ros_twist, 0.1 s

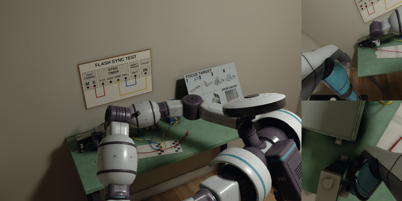R 973 258 38, 64 58 -50, -22 -49 -84, 0, tips 26 45 134, 28 70 135, 8 56 78. L 591 425 325, 0 0 -100, -100 0 0, 119, tips 22 14 152, 30 -130 154, 6 -130 154. Base. Camera -294 1024 1162, 62 -61 -50, -72 -69 -6

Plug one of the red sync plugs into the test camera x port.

right_twist: {linear: {x: 0.017, y: -0.013, z: -0.001}, angular: {x: 0.00, y: 0.00, z: 0.00}}
right_gripper: {position: 0.000}
right_thumb: {thumb_x: 0.000, thumb_y: 0.000, thumb_z: 0.000}
right_index: {index_x: 0.000, index_y: 0.000, index_z: 0.000}
right_middle: {middle_x: 0.000, middle_y: 0.000, middle_z: 0.000}
left_twist: {linear: {x: 0.000, y: 0.000, z: 0.000}, angular: {x: 0.00, y: 0.00, z: 0.00}}
left_gripper: {position: 0.119}
left_thumb: {thumb_x: 0.000, thumb_y: 0.000, thumb_z: 0.000}
left_index: {index_x: 0.000, index_y: 0.000, index_z: 0.000}
left_middle: {middle_x: 0.000, middle_y: 0.000, middle_z: 0.000}
cmd_vel: {linear: {x: 0.000, y: 0.000}, angular: {z: 0.00}}
